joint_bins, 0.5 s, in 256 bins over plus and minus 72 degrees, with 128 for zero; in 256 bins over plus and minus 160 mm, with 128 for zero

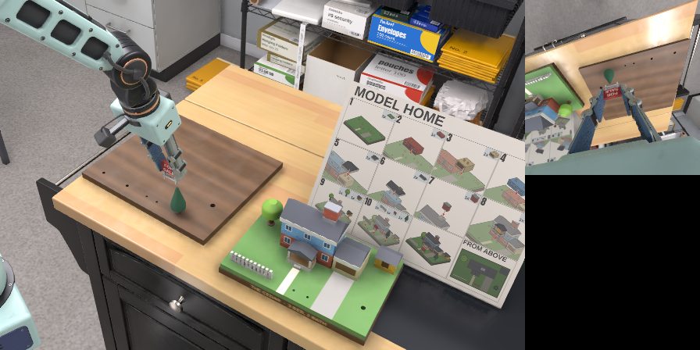R joints 38 2 46 133 5 28 -18, 427 69 152, 29 11 -95, -36 93 0, 35. Torso joints 420. Base. Camera 53 -676 865, 47 58 -66, 81 -59 6

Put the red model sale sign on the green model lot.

153 141 121 113 129 136 92 47 128 128 128 128
